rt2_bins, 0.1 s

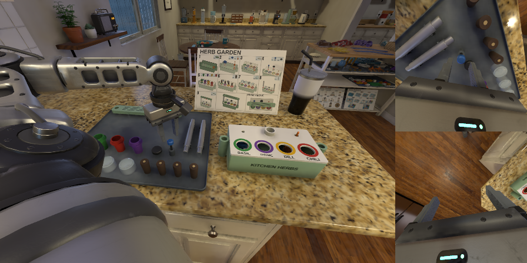R 380 -320 340, 0 0 -100, 0 100 0, 110. L 299 405 99, 0 0 -100, -100 10 0, 38. Base. Head 46 40. Camera 99 61 437, 53 55 -64, 72 -69 0

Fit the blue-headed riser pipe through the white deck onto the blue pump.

0 128 128 128 128 128 128 0 128 128 122 128 128 128 166 128 128 128 128 128
